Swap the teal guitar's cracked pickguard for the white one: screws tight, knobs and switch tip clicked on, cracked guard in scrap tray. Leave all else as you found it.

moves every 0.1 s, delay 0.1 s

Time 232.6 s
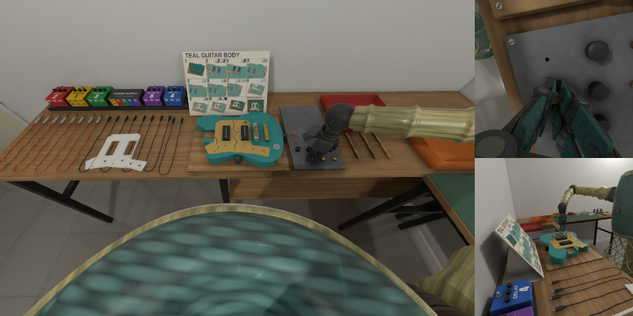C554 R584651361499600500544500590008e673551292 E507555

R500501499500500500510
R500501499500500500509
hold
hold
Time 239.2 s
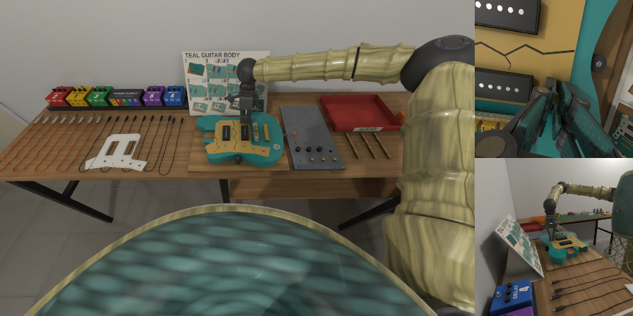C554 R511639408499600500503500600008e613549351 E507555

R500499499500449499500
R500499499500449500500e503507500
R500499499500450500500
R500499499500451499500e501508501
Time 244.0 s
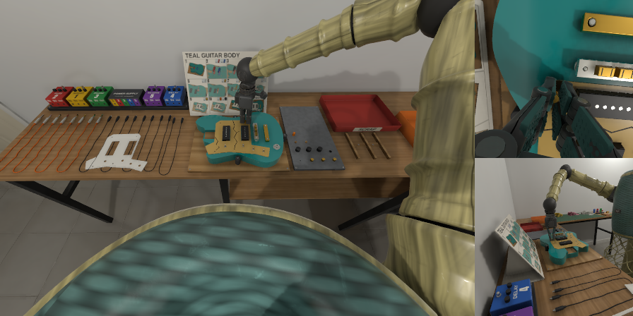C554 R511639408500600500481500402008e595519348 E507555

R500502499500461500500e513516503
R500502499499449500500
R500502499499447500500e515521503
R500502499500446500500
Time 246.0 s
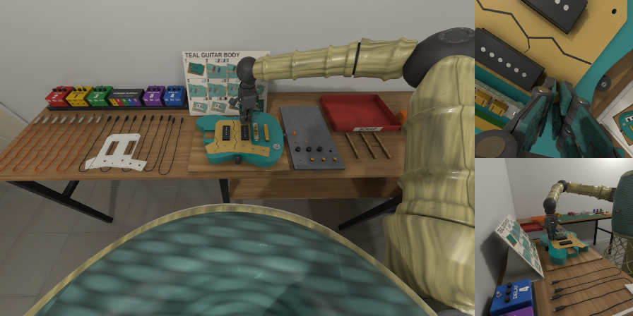C554 R512638408500600500460500592008e612545351 E507555

R501502500500447500500e503511501
R501502499500448500500e503512501
R500502500500448500500e502510501
R500502500500447499500e502510501
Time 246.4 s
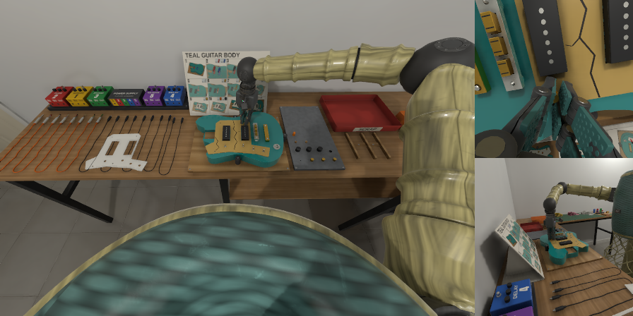C554 R512639408499600500407499536008e613550351 E507555

R500502500500448499500
R501502500500457500500e503508500
R501502500500477500500
R501502500500493500500
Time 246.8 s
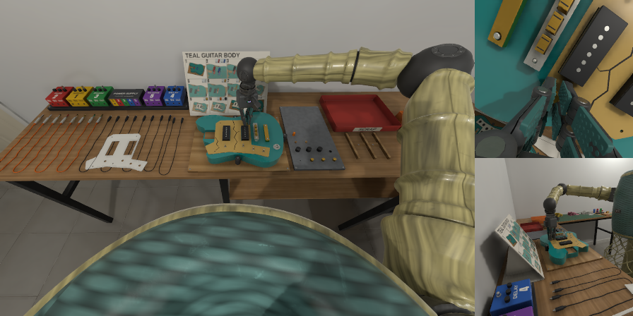C554 R512639408500600500404500471008e614553352 E507555

hold
hold
R500502500500499500510
R500502499500499500507
hold
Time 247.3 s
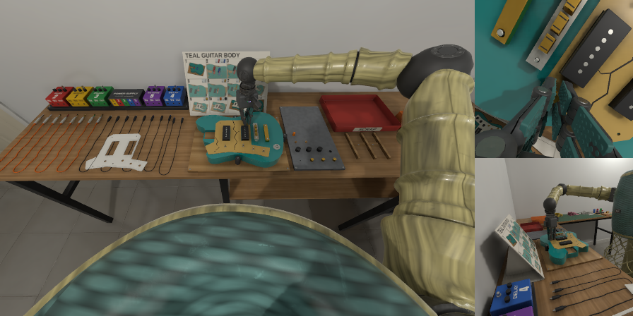C554 R512639408500600500405500469008e614553352 E507555

hold
R500497500500508500500
R500493500500528500500e500495499
R500490501500544500500e499492499
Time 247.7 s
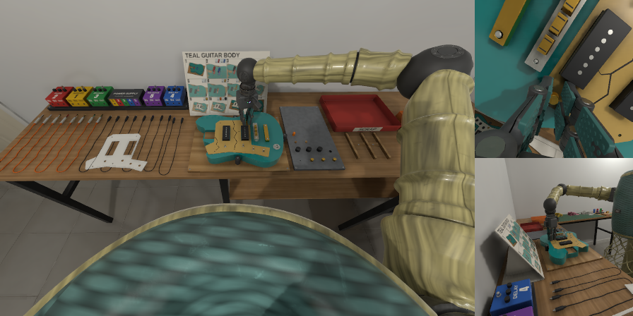C554 R512639408500600500404500473015e614553351 E507555

R500493500500549500500e498490499
R500497500500550500500e498490499
R500500500500551500500
R500500500500552500500e497493500
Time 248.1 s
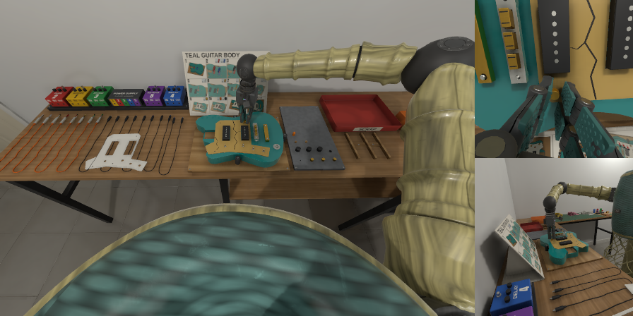C554 R512636408500600500410500543015e613549351 E507555

R499499499500552500500
R500500500500551500500e497490499
R500499500500551500500e498492499
R499500499500551500500
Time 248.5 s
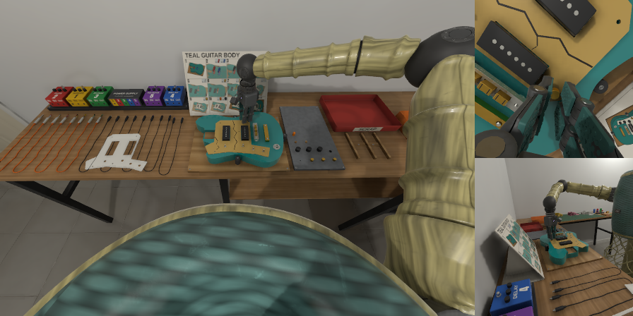C554 R512636408500600500467500595015e612544351 E507555

R500500500500551500500e495491500
R499499500500551500500
R500500500500551500500e495489499
R500500500500551500500e496490499
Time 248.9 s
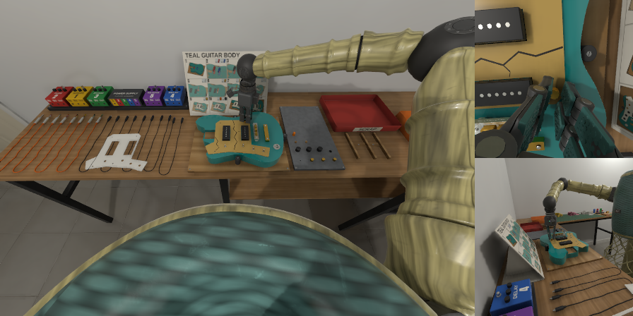C554 R512636408500600500544500590015e610540350 E507555

R500500500500551500500
R500500500500551500500e495487498
R499499499500551500500e494489499
R500499499500551500500e493486498
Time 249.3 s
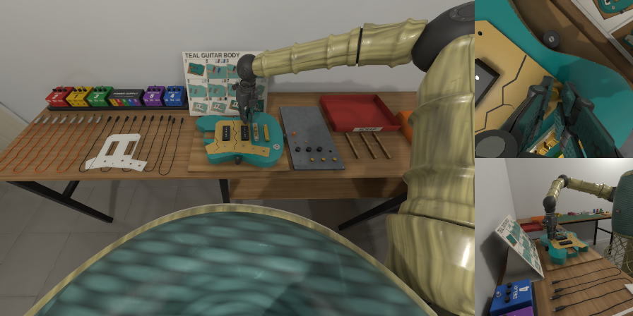C554 R512636408499600500594501533015e608535350 E507555

R500500500500551500500e492486498
R499500500500551500500e491486498
R500500500500552500500e490485498
R500499500500552500500e489483498
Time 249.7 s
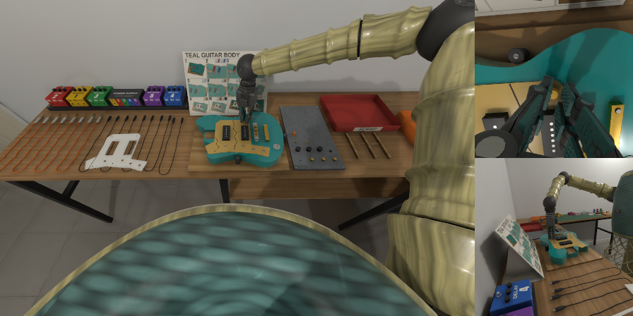C554 R512636408499600500590500457015e604529349 E507555

R499499499500552500500e488483498
R500500500500553500500e487483497
R499506499500553500500e475474496
R500509500500550500485e468471496
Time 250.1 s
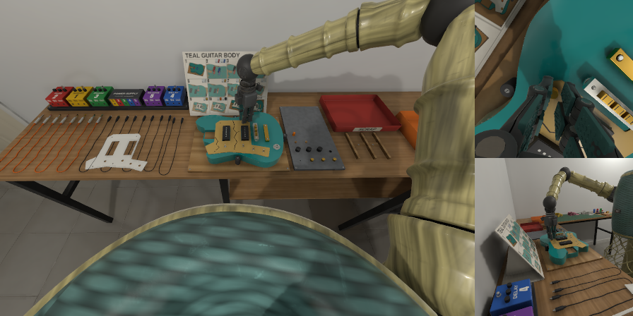C554 R512636408499600500531500405015e599521348 E507555

R500506500500533500500e479482498
Re494495500
hold
R500502499500497499500
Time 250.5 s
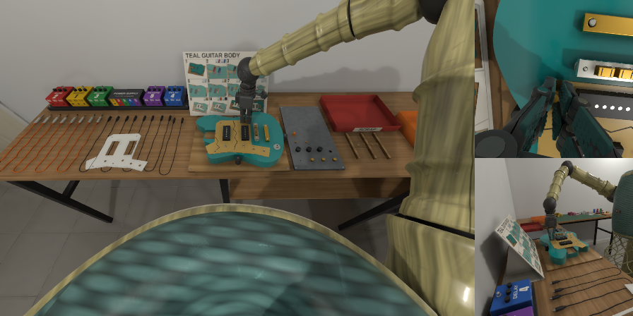C554 R512639409499600500482500402008e590513347 E507555

R500502499500479499500e509510502
R500502499500457500500
R501502499499447500500e520523505
R500502499499445500500
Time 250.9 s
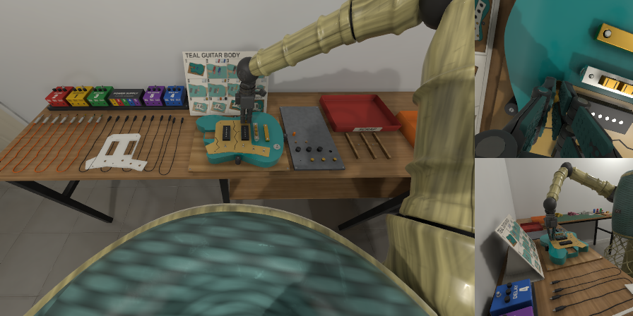C554 R512638408500600500513500401008e593516347 E507555

R500502499499445500500e518523504
R500502499499446500500e517523504
R500502499499447500500e515521503
R500502499499448500500
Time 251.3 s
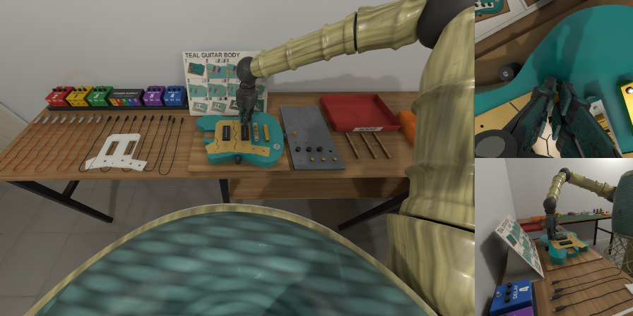C554 R512638408500600500581500442008e600525349 E507555

R500502499499447500500e511519503
R500502499500447500500e514520502
R500502499499447500500
R500502499499447500500e509517502
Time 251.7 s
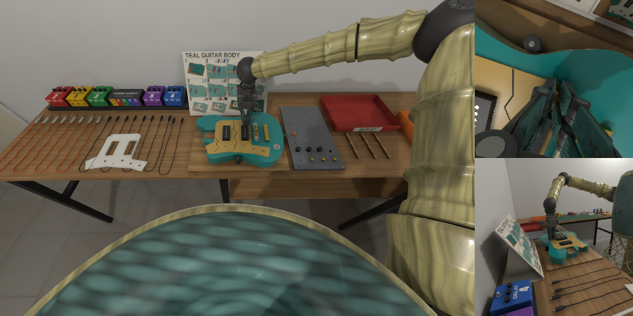C554 R512638408500600500599500516008e605532350 E507555

R500502499500447500500e510519502
R501502499500447500500
R500502499499447500500e505514502
R500502499499447500500e506516502
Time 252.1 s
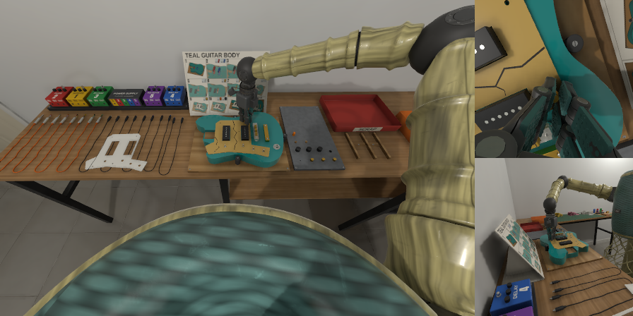C554 R511638408499600500558500582008e608537350 E507555

R500502499500447500500e507515501
R500502499500447500500e506514501
R500502499500448500500e505513501
R500502499500448500500e505513501
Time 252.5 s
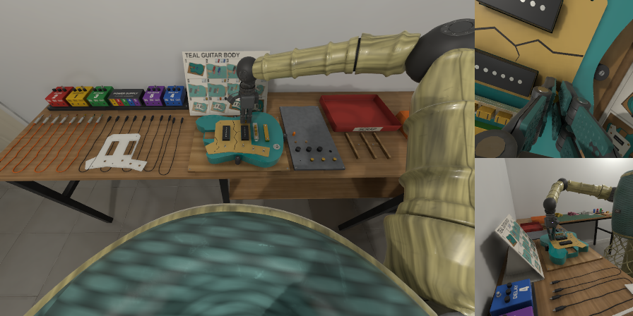C554 R511638408500600500482500598008e610543351 E507555

R500502499500447500500
R500502499500447500500e504512501
R500502499500447499500
R500502499500447500500e503511501
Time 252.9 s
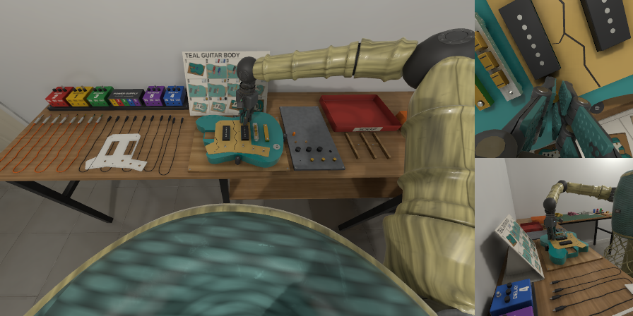C554 R512638408499600500418499557008e612547351 E507555

R500502499500447500500e503512501
R500502499500447500500e503512501
R500502499500462500500
hold
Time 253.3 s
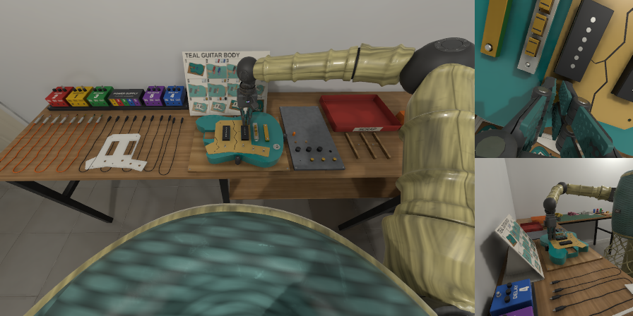C554 R511638408499600500402499482008e613550351 E507555

R500502499500496500500
hold
R500502499499499500510
R500502499499499500507
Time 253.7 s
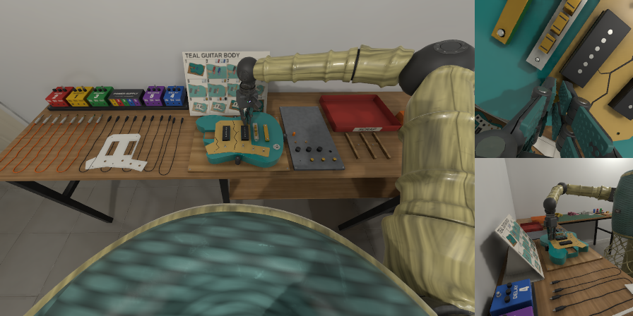C554 R511638408499600500405499469008e614551351 E507555

hold
R501500500
R501500500501501500500
R500496500500515500500e501498499
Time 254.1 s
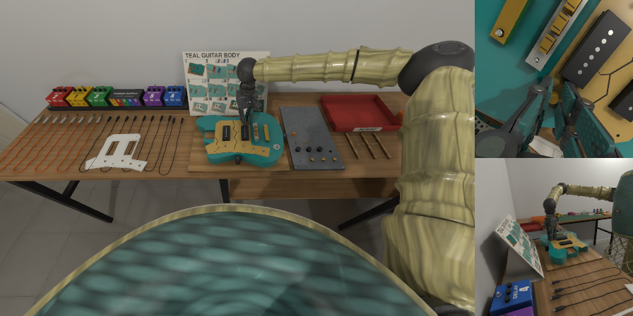C554 R512639408499600499405499468015e613551351 E507555

R500491500500536500500e499493499
R500491500500548500500e497488499
R500495500500551500500e497489499
R500499500500551500500e497493500
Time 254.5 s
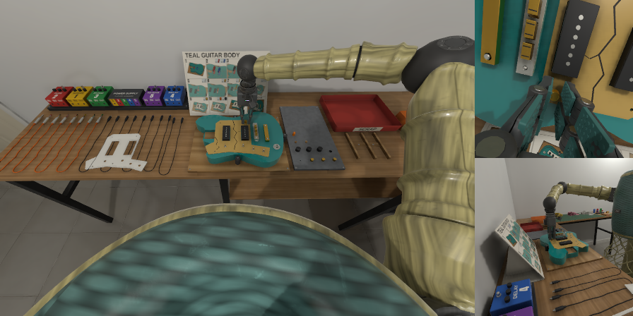C554 R512636408499600500401499514015e613548351 E507555

R500500500500551500500
R500499500500551500500e495489500
R499499500500551500500e496493500
R499500500500551500500
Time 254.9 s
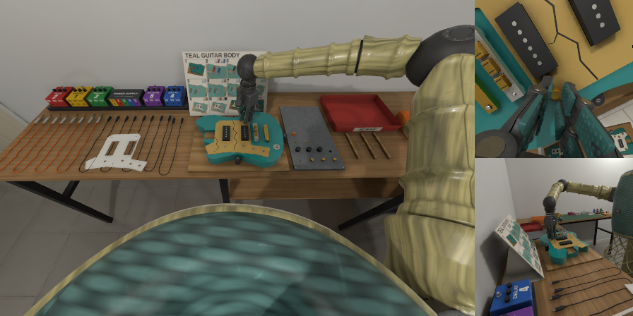C554 R512636408499600500440500580015e612544351 E507555

R500500500500551500500e495489499
R499499500500551500500
R499500499500551500500e496490499
R500499500500551500500
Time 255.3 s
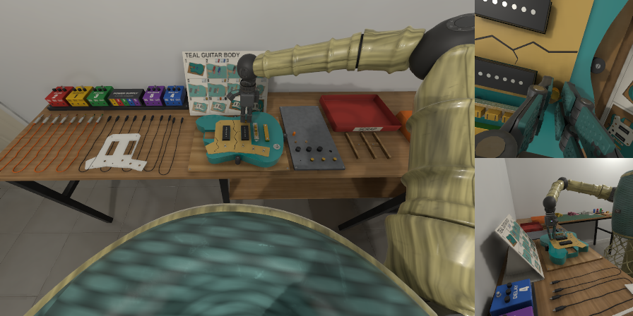C554 R512636408499600500514500599015e610539350 E507555

R501501500500551500500e494488499
R500499500500551500500e494489499
R499499499500551500500
R499500500500551500500e491486499
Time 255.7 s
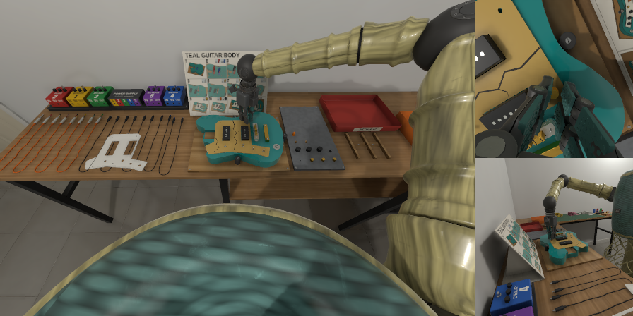C554 R512636408499600500580501560015e607534350 E507555

R500500500500551500500
R500500500500551500500e491486498
R499499499500552500500
R500500500500552500500e489483497
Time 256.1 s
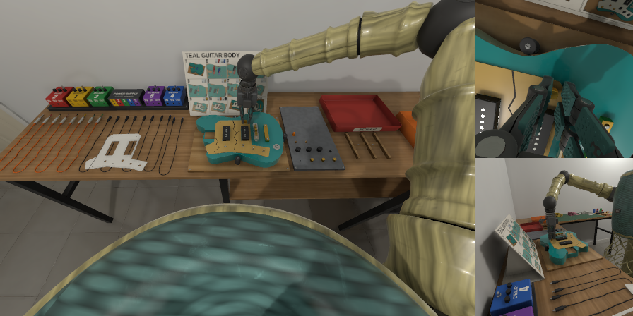C554 R512636408500600500599500487015e603527349 E507555

R500499500500553500500e489484497
R500500499500553500500e487483497
R500499500500553500500
R499503500500554500500e471471495
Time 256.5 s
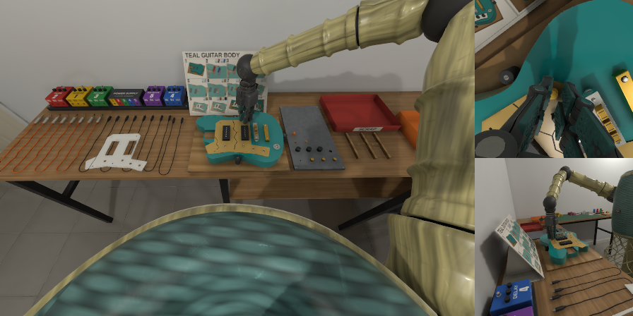C554 R512636408500600500559500419015e597519348 E507555

R499508500500555500500
R500508500500543500485
R500504500500520500500
hold
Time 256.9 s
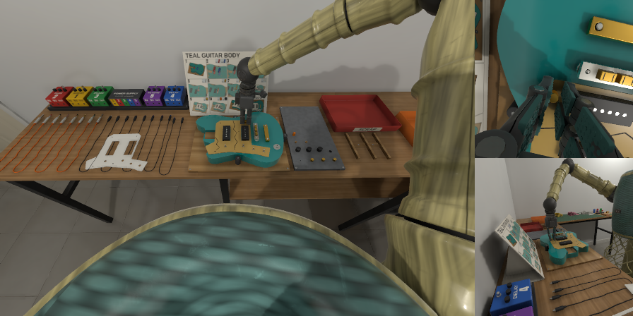C554 R512639408500600500486500401012e586509346 E507555

R500500499500500500500
R500500499500487500500
R500500499500463500500e517514503
R500500499500448500500e523521505
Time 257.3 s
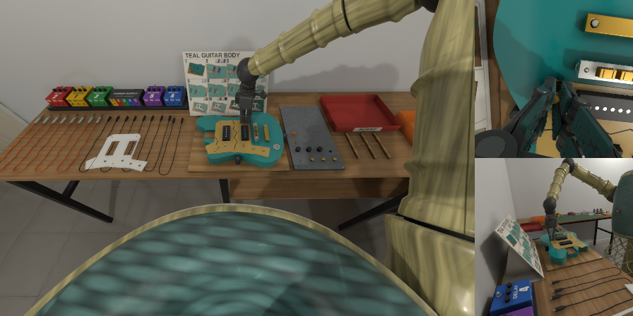C554 R512639408499600500489500401008e586509346 E507555

R500500499500445500500e523523505
R500500499500445500500e522523505
R500500499500446500500
R500500499499446500500e517521504
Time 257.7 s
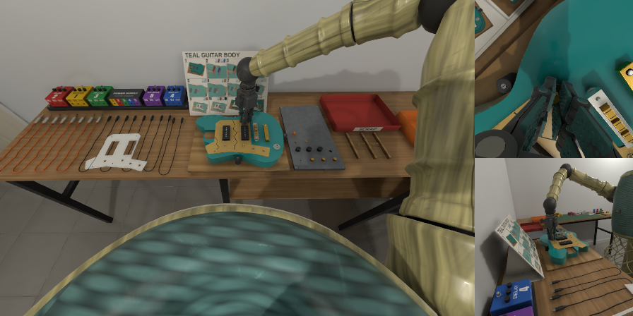C554 R512639408500600500564500423008e595518348 E507555

R500500499499447500500
R500500499500448500500e516519502
R500500499500448500500
R500500499499447500500e512518502
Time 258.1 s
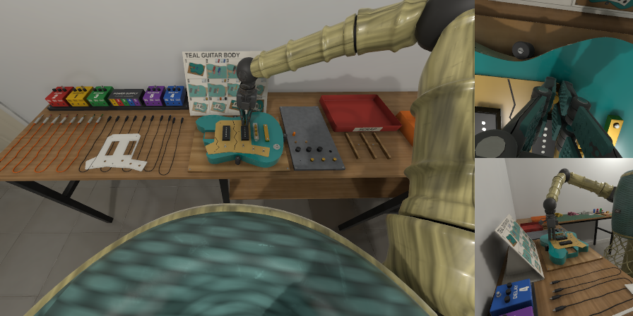C554 R512639408500600500600500493008e601526349 E507555

R500500499499448500500e512519502
R500500499499449500500
R500500499500448500500e509515502
R500500499500448500500
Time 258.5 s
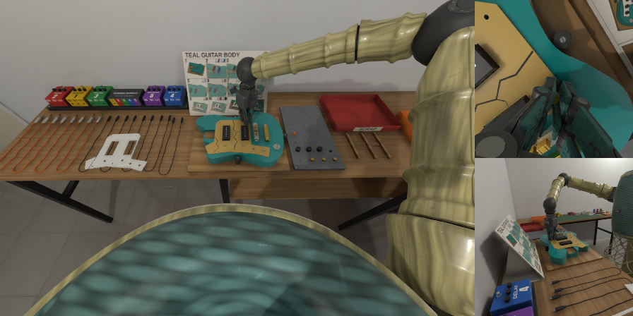C554 R511639408500600500575500566008e605532350 E507555

R500500499499448500500e508515501
R500500499499448500500e508516501
R500500499500449500500e507514501
R500500499500449500500
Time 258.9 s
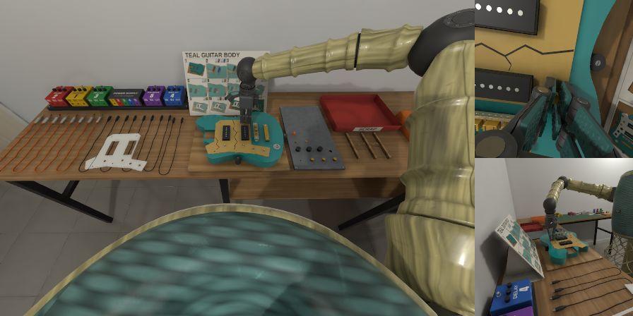C554 R512639408500600500505500600008e609539350 E507555

R500500499500449500500e505512501
R500500499500448500500
R500500499500448500500e504511501
R500500499500449500500e504512501
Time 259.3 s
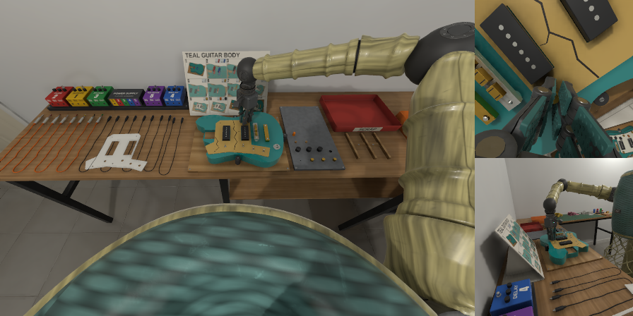C554 R512639408499600500432500574008e611543351 E507555

R500500499500449500500e503511501
R500500499500448500500e503510501
R500500499500448500500e502509501
R500500499500460500500
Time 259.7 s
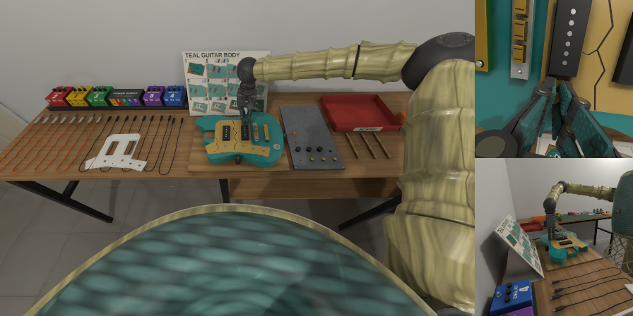C554 R512639408499600500400499504008e613548351 E507555

R500500499500482500500
R500500499500496500500
hold
hold
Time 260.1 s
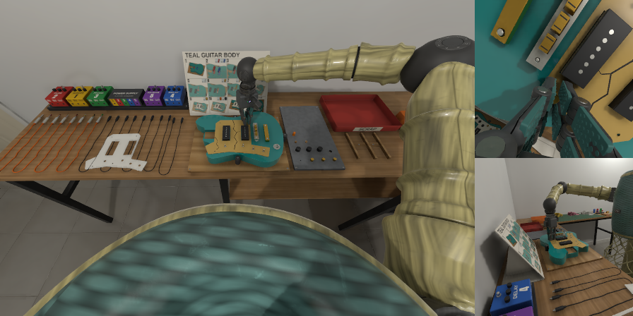C554 R512639408499600500405499468008e613549351 E507555

R500500499500500500510
R500500499500500500507
hold
hold
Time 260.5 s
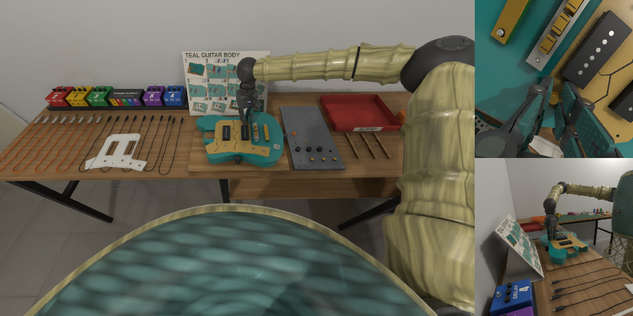C554 R512639408499600500405499468015e613549351 E507555

R500497501500512500500e500500500
R500493500500533500500e499493499
R500491500500547500500e498490499
R500494500500550500500e497489499
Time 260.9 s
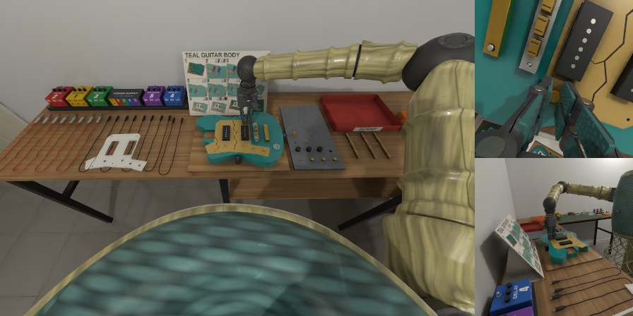C554 R512637408499600500400499500015e613548351 E507555

R500498500500551500500e497490499
R500500500500551500500
R499500499500551500500e495490500
R499499499500551500500
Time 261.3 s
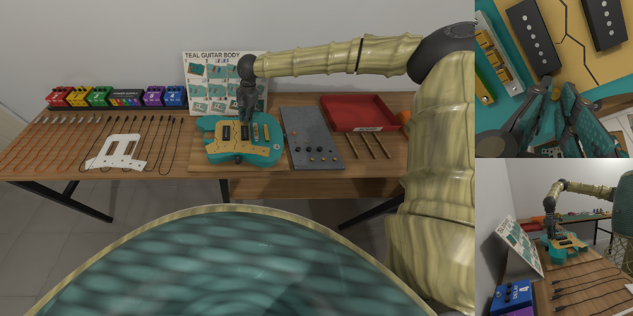C554 R512636408499600500429500571015e611543350 E507555

R500500500500551500500e496490499
R500500500500551500500
R500499500500551500500e494489499
R500499500500551500500
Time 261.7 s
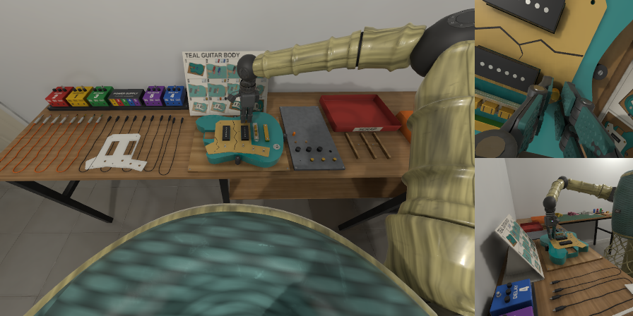C554 R512636408499600500500500600015e609538350 E507555

R499500500500551500500e493488499
R499499500500552500500e493488499
R500500500500551500500
R500500500500551500500e492485498
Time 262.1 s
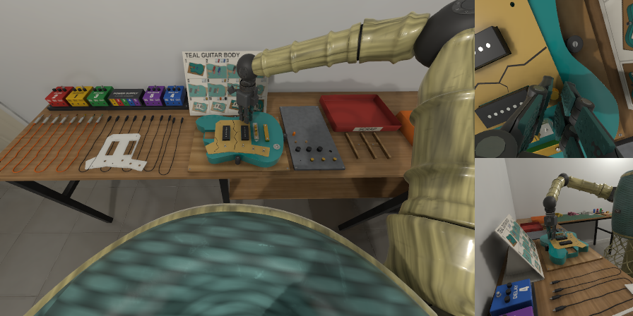C554 R512636408499600500571500571015e606532350 E507555

R500499500500551500500
R500499499500551500500e490485498
R499499500500552500500
R500500499500553500500e488484498
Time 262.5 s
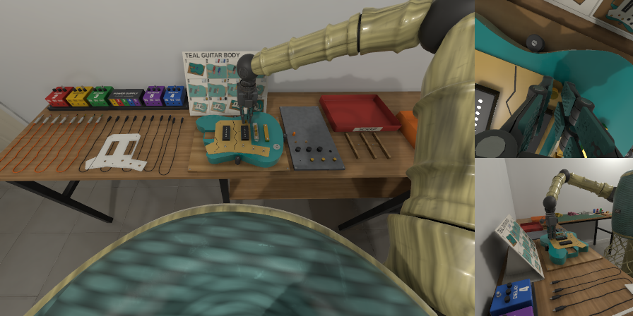C554 R512636408500600500600500500015e602525349 E507555

R500499500500553500500
R500500500500553500500e485482497
R499499500500554500500
R499500499500554500500e482480495
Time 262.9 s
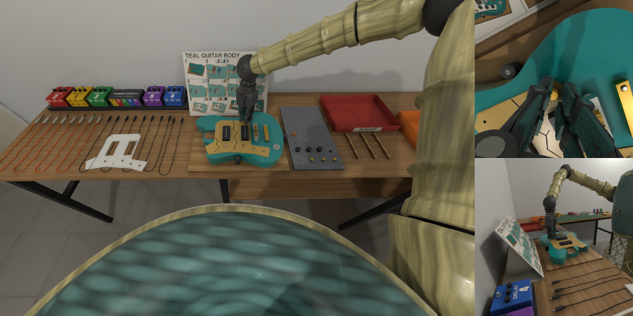C554 R512636408500600500568500427015e596518347 E507555

R500502500500554500500
R500507500500554500500e476483497
R500508500500544500485e480488498
R500504500500522500500e490495499
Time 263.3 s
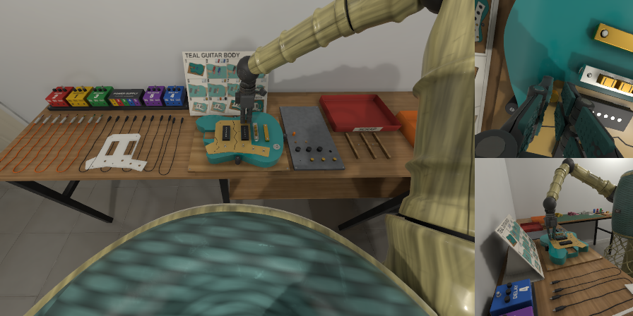C554 R512638408500600500494500400015e586509346 E507555

R500501500500506500500e497498500
R500500499
R500500499500489500500
R500500499500466500500e517515504
